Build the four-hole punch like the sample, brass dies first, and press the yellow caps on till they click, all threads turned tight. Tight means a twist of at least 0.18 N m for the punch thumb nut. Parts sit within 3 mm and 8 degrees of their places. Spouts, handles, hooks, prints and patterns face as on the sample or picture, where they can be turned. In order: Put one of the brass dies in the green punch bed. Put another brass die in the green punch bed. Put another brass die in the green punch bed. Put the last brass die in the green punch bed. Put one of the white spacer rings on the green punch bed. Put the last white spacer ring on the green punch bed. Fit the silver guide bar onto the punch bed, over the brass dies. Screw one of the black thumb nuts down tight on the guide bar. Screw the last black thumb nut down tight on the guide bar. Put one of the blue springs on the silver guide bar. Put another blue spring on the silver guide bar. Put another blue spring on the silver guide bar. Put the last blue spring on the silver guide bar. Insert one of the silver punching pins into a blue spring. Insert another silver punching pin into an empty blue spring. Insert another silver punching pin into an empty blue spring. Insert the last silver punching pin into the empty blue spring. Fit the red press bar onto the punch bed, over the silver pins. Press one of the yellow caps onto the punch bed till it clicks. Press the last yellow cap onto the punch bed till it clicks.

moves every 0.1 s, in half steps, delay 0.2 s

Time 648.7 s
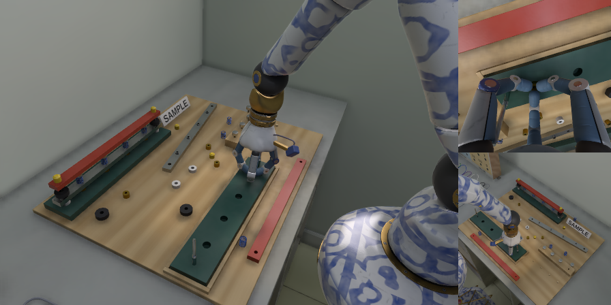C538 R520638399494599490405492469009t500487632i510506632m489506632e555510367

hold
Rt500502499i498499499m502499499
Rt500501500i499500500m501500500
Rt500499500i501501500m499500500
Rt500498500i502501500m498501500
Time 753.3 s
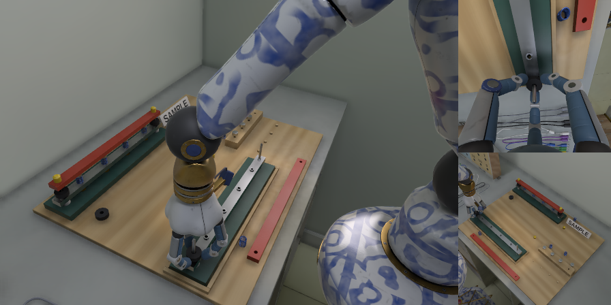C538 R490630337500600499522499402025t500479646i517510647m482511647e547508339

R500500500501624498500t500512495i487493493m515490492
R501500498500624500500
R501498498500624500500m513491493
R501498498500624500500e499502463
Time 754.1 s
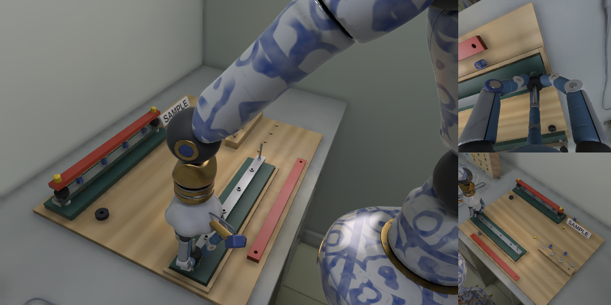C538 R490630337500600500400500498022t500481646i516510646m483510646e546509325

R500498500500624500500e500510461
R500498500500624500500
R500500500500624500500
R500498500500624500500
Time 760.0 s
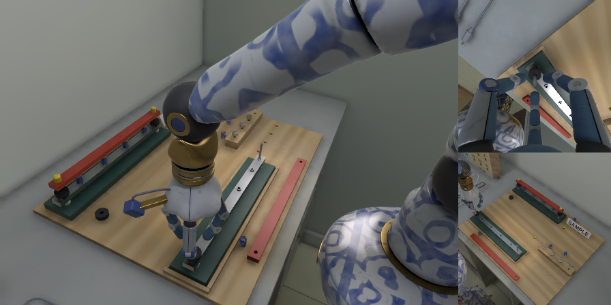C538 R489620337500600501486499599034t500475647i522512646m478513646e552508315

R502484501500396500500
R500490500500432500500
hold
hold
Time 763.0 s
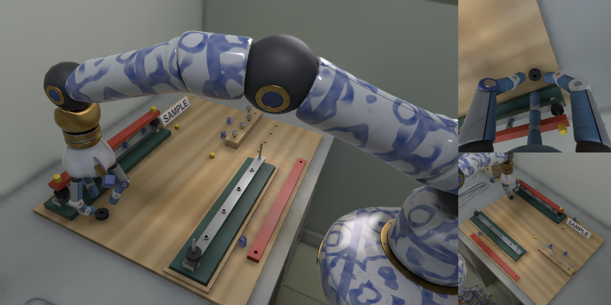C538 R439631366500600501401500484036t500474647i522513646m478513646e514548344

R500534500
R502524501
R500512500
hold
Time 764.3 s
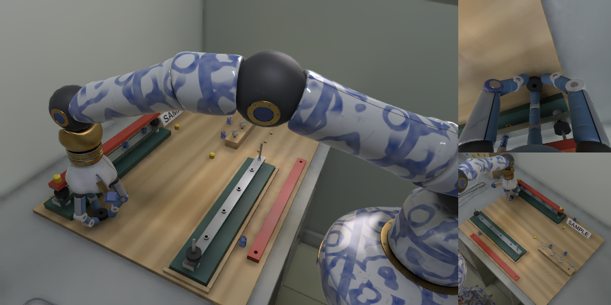C538 R438640366500600500401500484024t500481647i518510647m482511647e513552344

Rt500507497i494496497m508495496
Rm509495496
Ri494496497
Ri493496497
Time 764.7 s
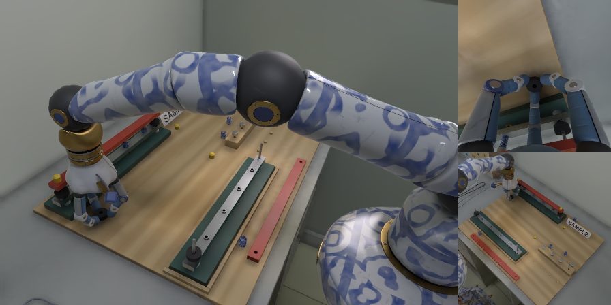C538 R438640366500600500401500484023t500482646i517510646m482511646e513552344

Rm508494496
hold
Rt500507497m509494496
Ri493496497
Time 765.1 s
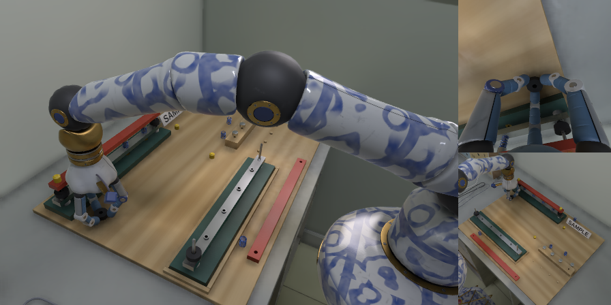C538 R438640366500600500401500484022t500482647i517509646m482511646e513552344

R504488501i492496497
R507466505500498500500i492496496
R523444513500494500500m510494496e519452494
R548432525500490500500t500508497e534424494
R571432533500488500500i491495496m511493495
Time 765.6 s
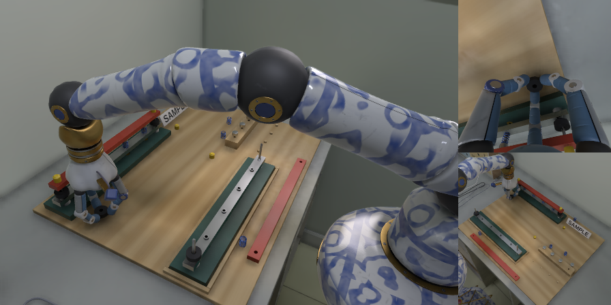C538 R439636367500600500401500483022t500482646i516509646m482511646e515546344

R585440541500486500500t500509496
R592454546499486497500
R595462547499486497500
R597470548501486498500
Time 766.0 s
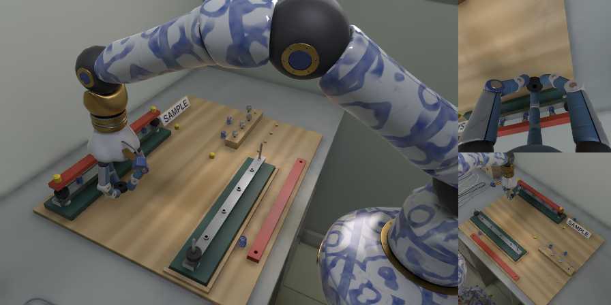C538 R454622374499600500403499474022t500482646i516509646m482511647e526528345

R601476549501486498500
R601480549501486498500
R601482549501486498500
R601486549501486498500
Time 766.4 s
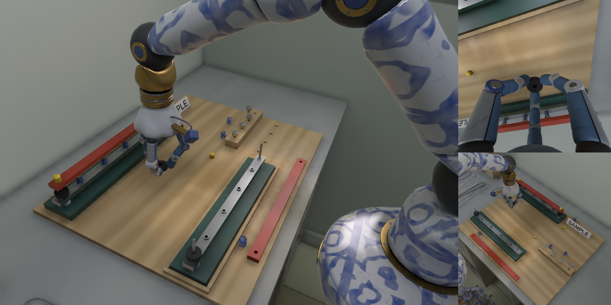C538 R474617384499600500406499465022t500482646i516510646m482511647e539515348

R601488549499486497500
R600492551499486497500t500508497m512492494
R600494551501488498500
R599498549501488498500
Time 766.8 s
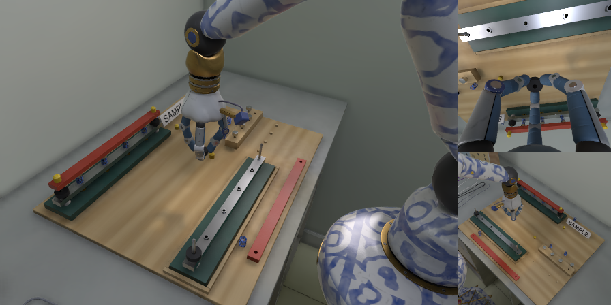C538 R495614394499600500410499456022t500482646i516510646m482511647e552507352

R595500547501486498500
R585504541501488498500
R571506533501490498500
R552510526e508498507
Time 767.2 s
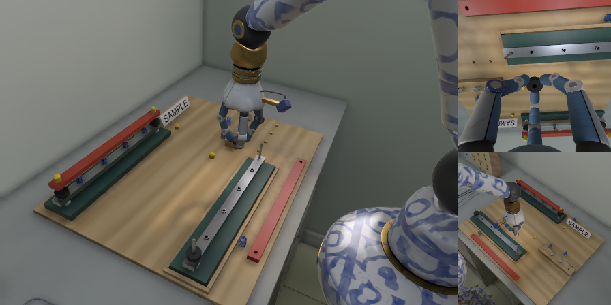C538 R515613405500600500415500447022t500482647i516509646m483511646e561503354

R534512517
R518510509
R507504503500498500500
R502500501
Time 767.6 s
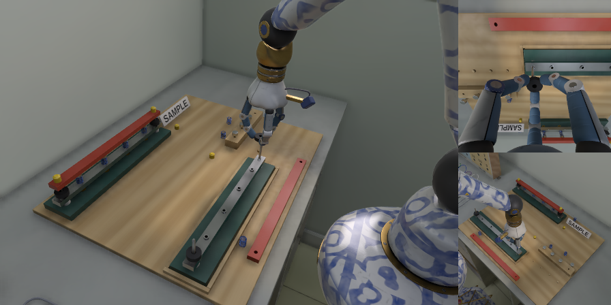C538 R525615409500600500417500444022t500482647i516509646m483511646e562503356

hold
hold
hold
hold
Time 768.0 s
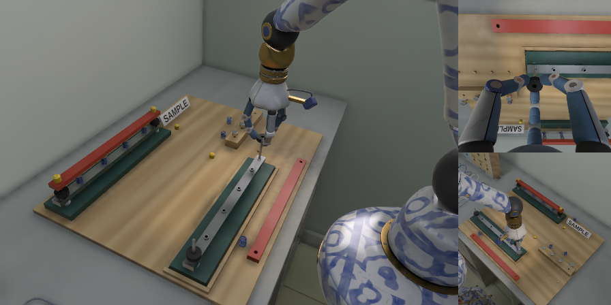C538 R525616409500600500417500444022t500482647i516509646m483511646e562503356

hold
R500502500500484500500
R500504500500472500500
R500514500500476500500
R501522498500484500500
R500532500500456500500
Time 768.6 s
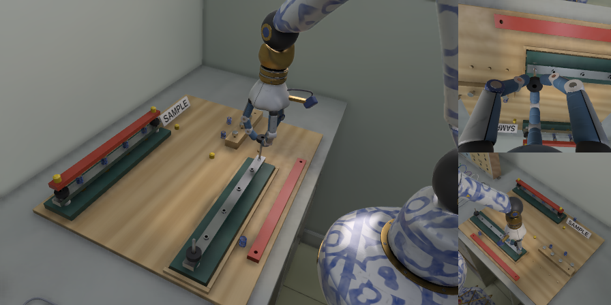C538 R525617409500600500426500433022t500482647i516509646m483511646e562503357

R499536502500418500500
R499536502500396500500
R500534500500394500500
R500528500502412501500
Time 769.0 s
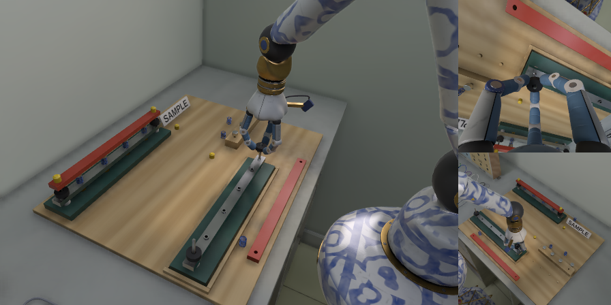C538 R525624409501600500466500406022t500482647i516509646m483511646e561505362

R499520502501434503500
R500512500499464502500
R500504500500486500500
hold
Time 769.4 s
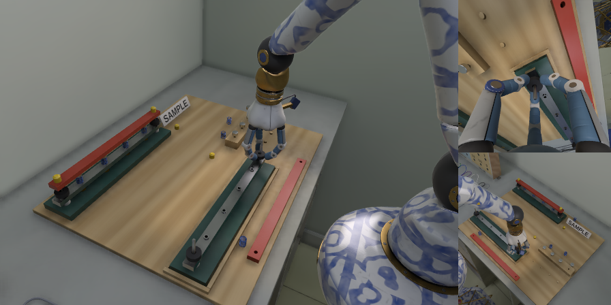C538 R525629409500600500515500401022t500482647i516509646m483511646e562507366

hold
R500500500500528500500t499509496i489495495m513492493
R501500498500558500500t499510495i488495494m514491492
R501498498500588500500t499510495
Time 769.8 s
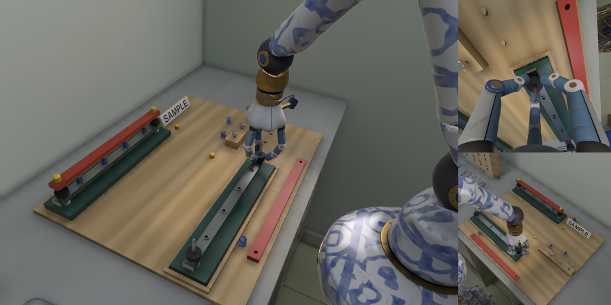C538 R525629409500600500509500400022t500482647i517509646m483511646e561507366

R501498498500606500500t499510495e476502478
R501500498500614500500t499510495
R499498497500616500500t499510496
R499498497500616500500
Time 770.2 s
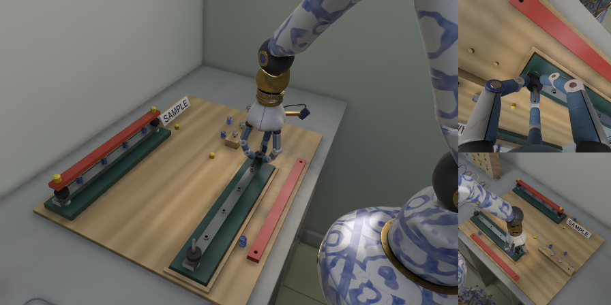C538 R526629409500600500442500418022t500482646i516509646m483511646e557507362

R499498497498616499500
R498498499498616499500
R498500499500616500500e471508476
R498498499500616500500
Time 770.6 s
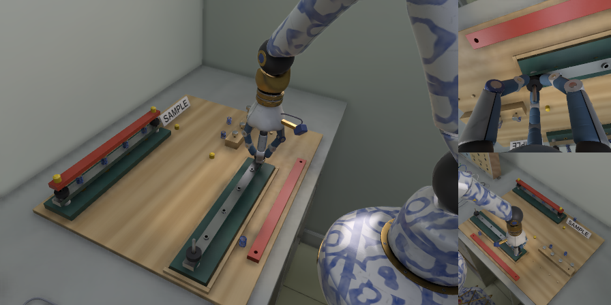C538 R526629409500600500401500488022t500482647i516509646m483510646e553508358

R498498499500616500500
R498500499500616500500
R498500499500616500500e468516473
R498498499498616499500
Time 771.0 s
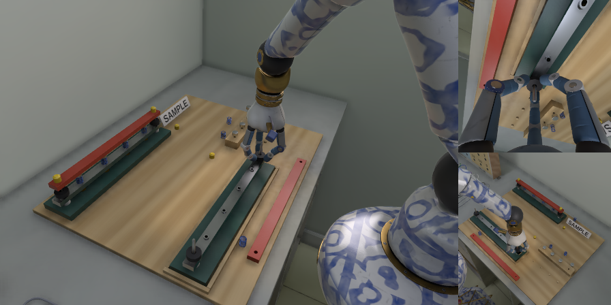C538 R525629409501600501424500565022t500482647i516509646m483510646e547510353

R497498501500616500500
R497500501500616500500
R498500499500616500500
R497500501500616500500e463526473
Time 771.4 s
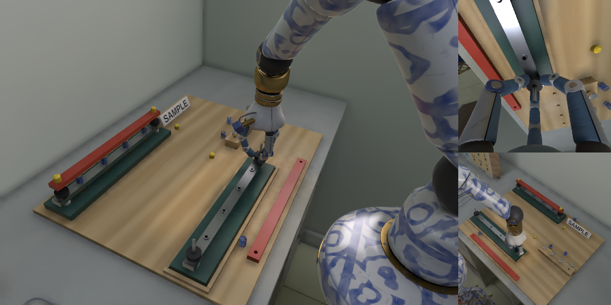C538 R525629409501600501498499600022t500482647i516510646m482511646e541514348

R499498502500616500500
R499498502500616500500
R499500502500616500500
R500500500500616500500e462536475
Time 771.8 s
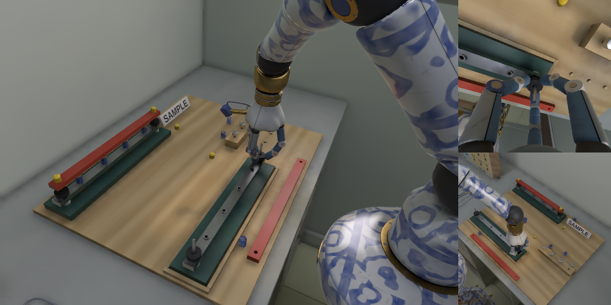C538 R525629410501600501573499569022t500483646i516510646m482511646e534519343

R500500500500616500500
R500500500498616499500
R502498501498616499500
R502498501501616498500e469540480
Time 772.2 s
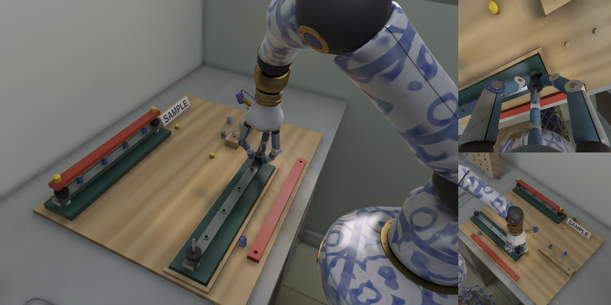C538 R525629410501600501600499492022t500483646i516510646m483512646e527526339

R501500498501618498500
R501500498500616500500
R501498498500608500500t499509496m515489492e479536488
R501498498500570500500
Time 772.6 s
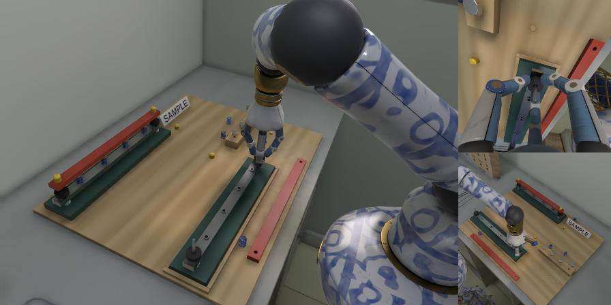C538 R526629410501600501561500421022t500483646i517510646m483512646e521534335

hold
hold
R500500500498500499500t499510495m513490492
hold
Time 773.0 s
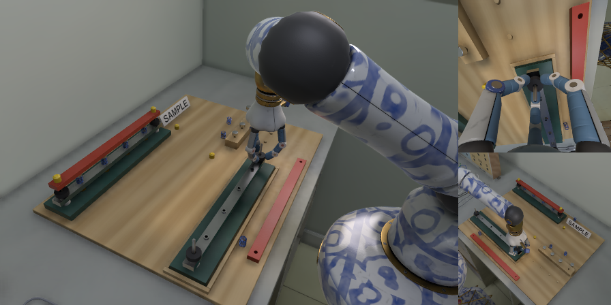C538 R526629410501600502534501406022t500483647i517509646m484511646e519537333

hold
R499498497500494500500t499507497i490497496m510492495
R498498495500488500500t500502499i497499499m503497499
R498500495500466500500t500499500i501500500m499500500
